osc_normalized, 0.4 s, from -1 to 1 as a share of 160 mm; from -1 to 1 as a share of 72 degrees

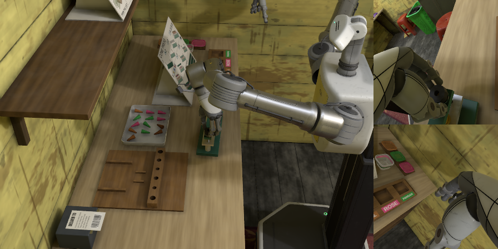R 347 -610 331, 0 0 -100, 42 -91 0, 104, tips 9 -10 133, 25 112 135, 7 113 135, -11 113 131. L 530 32 121, 1 0 -100, 68 -74 1, 33, tips 14 -25 134, 26 -74 136, 7 -75 136, -11 -46 61. Base. Camera 447 1370 1189, 10 -78 -61, -99 -12 0

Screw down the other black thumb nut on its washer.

[0.002, 0.001, 0.000, 0.000, 0.000, 0.000, -1.00, 0.000, 0.000, 0.000, 0.000, 0.000, 0.000, 0.000, 0.000, 0.000, 0.000, 0.000, 0.000, -0.006, 0.007, -0.002, -0.005, 0.007, 0.661, 0.30, 0.005, -0.010, 0.000, 0.002, 0.008, -0.006, 0.000, 0.008, 0.000, 0.000, 0.007, 0.044, 0.000, 0.000, 0.000]
